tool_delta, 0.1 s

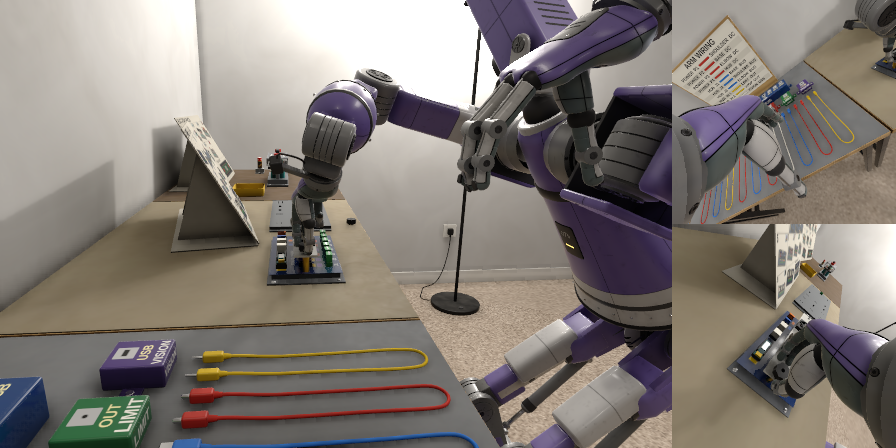R -53 246 767, 0 100 0, -27 0 96, 33, tips 15 23 124, 24 70 126, 6 71 126, -10 40 66. L 178 58 394, 0 100 0, 99 0 11, 96, tips 15 12 123, 21 -106 124, 4 -106 125, -13 -107 122. Base. Camera 317, 0 26 96, 100 -1 0

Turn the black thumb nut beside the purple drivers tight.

R500500500500500446501t500501500i500501500m500501500r500499499 L500500500500500500500t500500500m500500500 B500500500
